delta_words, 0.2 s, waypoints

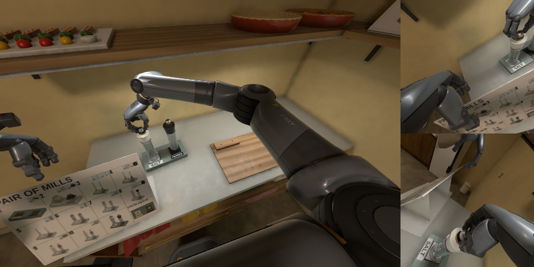R -267 421 424, 0 100 1, -96 0 -27, 21, tips 16 28 124, 25 65 125, 6 65 124, -13 40 67. L -447 347 190, 18 94 -30, 50 -35 -79, 59, tips 17 -9 124, 27 -85 125, 6 -85 125, -16 -85 121. Base. Head -16 47. Camera 683, 0 73 68, 100 0 0

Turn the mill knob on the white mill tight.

R right 1 near 1 ccw 1 close 15t501506498i500499499m500501499r500500498 L right 1 up 1 near 1 open 1t500500500i500500500m500500500r500500500 B500500500
